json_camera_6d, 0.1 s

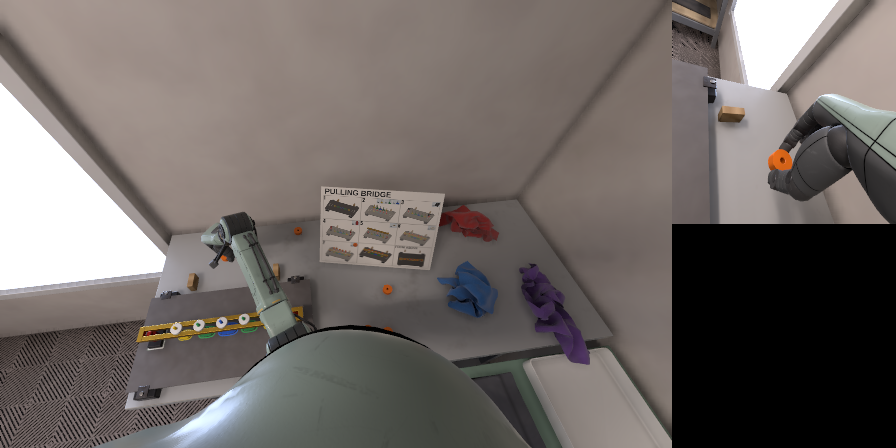R -372 104 932, 0 59 81, -85 -43 31, 14, tips 20 33 148, 20 79 150, 8 54 76, -14 51 68. Base. Head 10 53. Camera 948, 0 -61 -80
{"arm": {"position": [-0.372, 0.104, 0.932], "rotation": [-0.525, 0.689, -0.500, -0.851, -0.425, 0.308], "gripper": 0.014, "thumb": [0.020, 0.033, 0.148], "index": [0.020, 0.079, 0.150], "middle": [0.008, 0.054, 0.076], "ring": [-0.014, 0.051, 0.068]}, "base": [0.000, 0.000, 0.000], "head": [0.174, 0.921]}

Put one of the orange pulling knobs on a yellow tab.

{"arm": {"position": [-0.390, 0.126, 0.893], "rotation": [-0.261, 0.770, -0.581, -0.965, -0.211, 0.154], "gripper": 0.000, "thumb": [0.022, 0.052, 0.143], "index": [0.024, 0.060, 0.144], "middle": [0.008, 0.054, 0.076], "ring": [-0.014, 0.052, 0.067]}, "base": [0.000, 0.000, 0.000], "head": [0.172, 0.921]}
